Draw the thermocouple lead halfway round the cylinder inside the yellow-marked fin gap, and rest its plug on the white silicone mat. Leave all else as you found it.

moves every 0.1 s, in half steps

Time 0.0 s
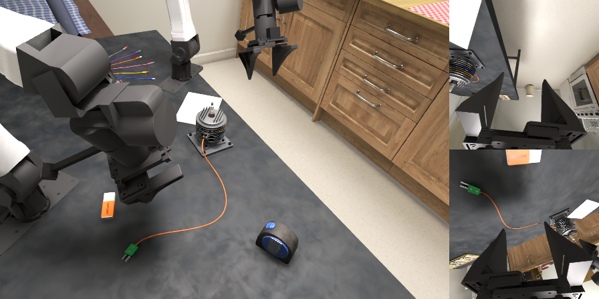C544 R474607337536586536456482588075 L537607437524585454593494537075

R500500500500500500496
R506502499502514508500
R514506496507538519495
R519508493512560530500
R524510493514578538496
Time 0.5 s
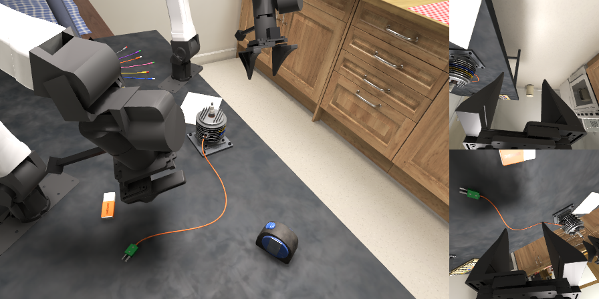C544 R475608336534588534469476592062 L537607437524585454593494537075

R525512492514588543500
R528512492513594544495
R528514492513596544500
R528514492513598544495
R527516490513600544500
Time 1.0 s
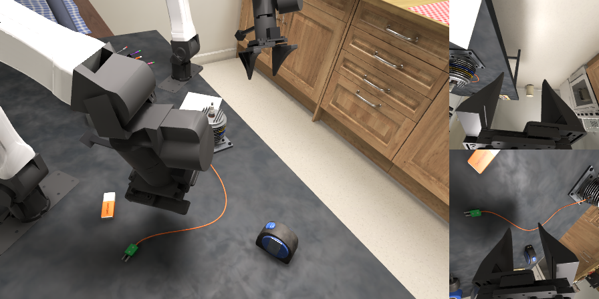C544 R481611335527593527524467591052 L537607437524585454593494537075

R525516492512602542494
R527518490509602541500
R530520491507602538500
R534522491504604533500
R536526490500604531497
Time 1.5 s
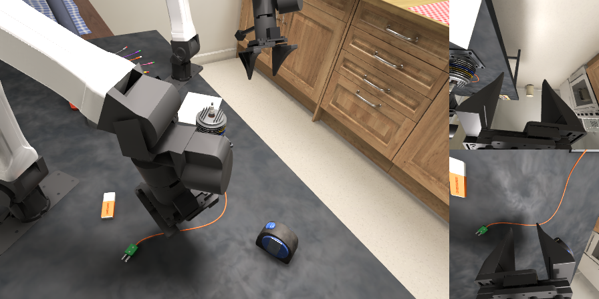C544 R486614334518596520575473561043 L537607437524585454593494537075

R541528487498606527500
R549530484496608524500
R551532483495608522500
R551532483494608520497
R548532482491608520500
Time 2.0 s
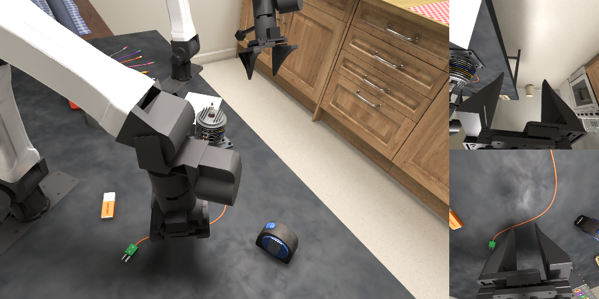C544 R492619333512599511598487515040 L537607437524585454593494537075

R547532481491608520500
R546534479491608520500
R546534479491608520500
R537530480492592517500
R524520485492568514500
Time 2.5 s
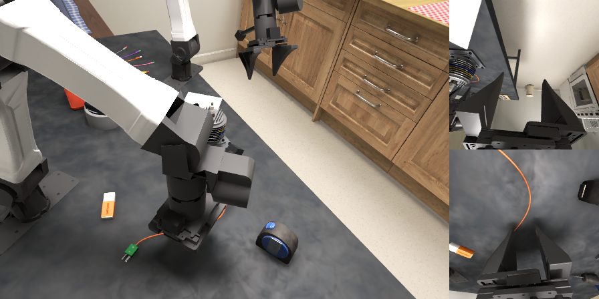C544 R500626331503600502590498456040 L537607437524585454593494537075

hold
R502504492
R499502494498512504497
R497514499498506501496
R495534508498502501497
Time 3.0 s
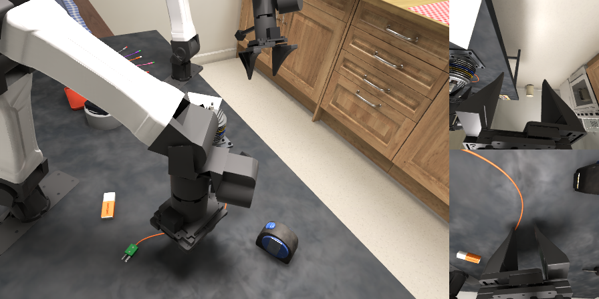C544 R501627330500600501583500445034 L537607437524585454593494537075

R495548510498500501500
R501548506497500499497
R509536499
R511522495497502495497
R511512495
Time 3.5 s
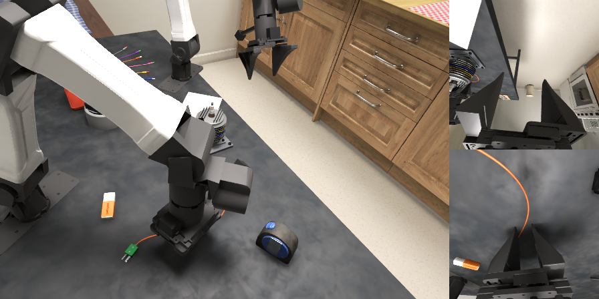C544 R499633332499600501584501445028 L537607437524585454593494537075

R510510496498502497497
hold
R508508498499500498497
hold
R504508500500500500497
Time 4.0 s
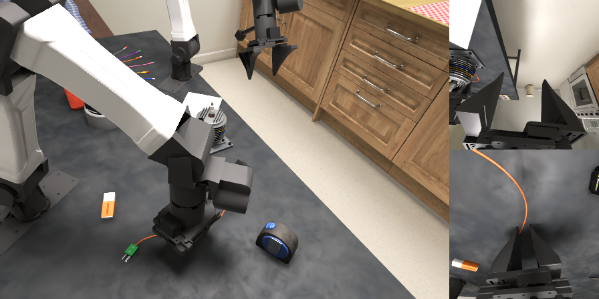C544 R500633331500600500583500445022 L537607437524585454593494537075

hold
hold
R503508501500500500497
hold
R501508502500500500497
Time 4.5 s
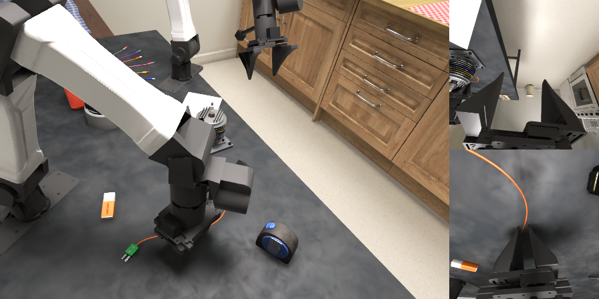C544 R500633331500600500583500445014 L537607437524585454593494537075

hold
R501508502500500500497
hold
R501510502500500500497
hold
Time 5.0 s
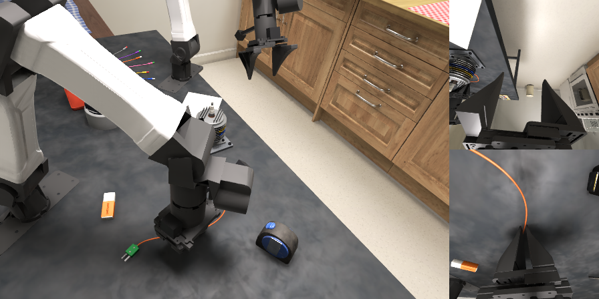C544 R500633331500600500583500445009 L537607437524585454593494537075

R501508502500500500497
hold
R500508500500500500497
hold
hold
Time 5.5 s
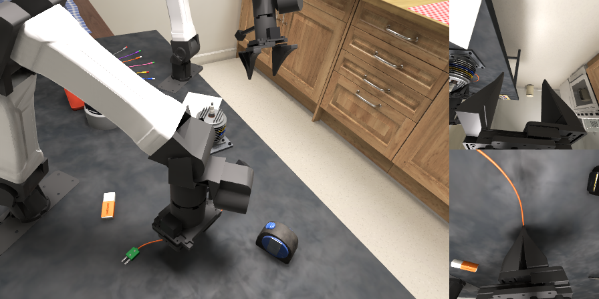C544 R500633331500600500583500445000 L537607437524585454593494537075

R506474510500496493500 L501496528500496500500
R511438519499492487500 L501490556500492500500
R517402532498484478500 L501486579500490500500
R520380540497476472500 L495484588501492502500
R516380549496464467500 L492484590500494504500
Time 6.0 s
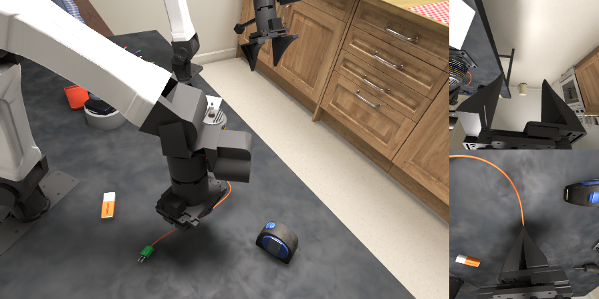C544 R504619335514599498586487451000 L539604449529585456589493545075

R512384558495454461500 L493482591500496504500
R515392563492442456500 L492482590498496504500
R523398568487432452500 L489482586498498504500
R537410571481424450500 L488484584498498504500
R547418572474420453500 L489484582498498504500
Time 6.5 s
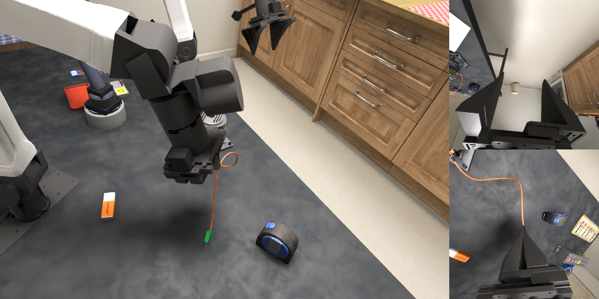C544 R506602345536593500591465479000 L540601467533585459585493553075

R555432567467418457500 L489484582498498504500
R557444559459418460500 L487484578497498502500
R557458547452418464500 L487488555
R556468538447418467500 L489494528497504502500
R561474531444420466500
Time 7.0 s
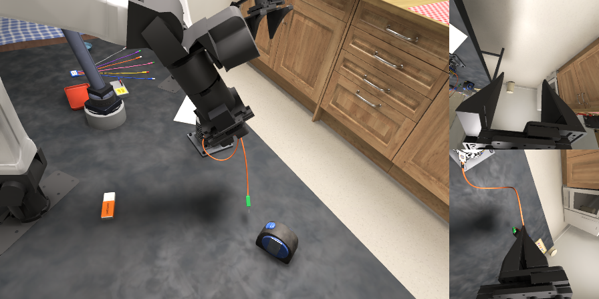C544 R515591357555583505579446529000 L539598481534586461582493558075

R564478529444420466500
R572484529444420466500
R578488532446418465500 L497498495
R585492535444418466500
R590496539441418468500
